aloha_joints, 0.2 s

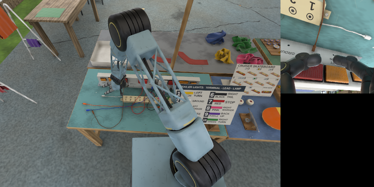R joints -31 56 1 105 64 -6 -136, 693 367 973, 35 13 -93, -22 97 5, 23, tips 0 -24 158, 30 118 163, 0 22 160, -30 125 157. Torso joints 772. Base. Head -2 57. Camera 10 202 1910, 55 -2 -84, -3 -100 0
[-0.538, 0.985, 0.022, 1.827, 1.119, -0.104, -2.377, 0.15, 0.000, -0.024, 0.158, 0.030, 0.118, 0.163, 0.000, 0.022, 0.160, -0.030, 0.125, 0.157, 0.772, 0.000, 0.000, 0.000, -0.027, 0.988]

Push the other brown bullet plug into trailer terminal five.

[-0.713, 0.965, -0.140, 1.847, 1.038, -0.012, -2.207, 0.15, 0.000, -0.024, 0.158, 0.030, 0.123, 0.159, 0.000, 0.023, 0.160, -0.030, 0.124, 0.157, 0.772, 0.000, 0.000, 0.000, -0.029, 0.987]
